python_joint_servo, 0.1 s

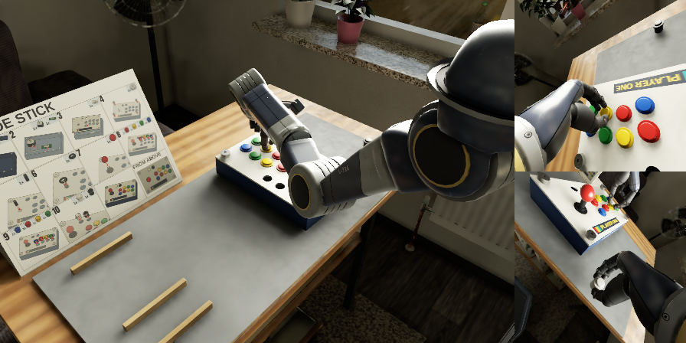R joints 27 -24 -2 119 25 -70 -47, 302 -224 49, 0 0 -100, 95 31 0, 17, tips 15 29 124, 24 61 126, 6 61 125, -10 40 60, -20 39 54. L joints -16 47 -7 45 32 -66 -47, 568 -64 84, 0 0 -100, -45 90 0, 13, tips 15 -33 124, 24 -60 125, 6 -62 125, -10 -41 66, -21 -39 60. Torso joints 684. Base. Camera -35 630 715, 53 -58 -62, -73 -68 2
right.servo_j([0.476, -0.417, -0.043, 2.084, 0.429, -1.219, -0.814])
right.gripper.move(0.017)
right.move_thumb(0.015, 0.029, 0.124)
right.move_index(0.024, 0.061, 0.126)
right.move_middle(0.006, 0.061, 0.125)
right.move_ring(-0.010, 0.040, 0.060)
right.move_little(-0.020, 0.039, 0.054)
left.servo_j([-0.283, 0.818, -0.128, 0.787, 0.558, -1.151, -0.824])
left.gripper.move(0.013)
left.move_thumb(0.015, -0.033, 0.124)
left.move_index(0.024, -0.060, 0.125)
left.move_middle(0.006, -0.062, 0.125)
left.move_ring(-0.010, -0.041, 0.066)
left.move_little(-0.021, -0.039, 0.060)
torso.move(0.684)
base.move(0.000, 0.000, 0.000)

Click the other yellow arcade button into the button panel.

right.servo_j([0.470, -0.404, -0.041, 2.127, 0.421, -1.273, -0.785])
right.gripper.move(0.002)
right.move_thumb(0.016, 0.037, 0.122)
right.move_index(0.023, 0.057, 0.125)
right.move_middle(0.006, 0.059, 0.124)
right.move_ring(-0.010, 0.041, 0.058)
right.move_little(-0.020, 0.039, 0.053)
left.servo_j([-0.284, 0.815, -0.126, 0.767, 0.562, -1.131, -0.836])
left.gripper.move(0.009)
left.move_thumb(0.015, -0.037, 0.123)
left.move_index(0.024, -0.058, 0.125)
left.move_middle(0.006, -0.060, 0.124)
left.move_ring(-0.010, -0.041, 0.065)
left.move_little(-0.021, -0.039, 0.059)
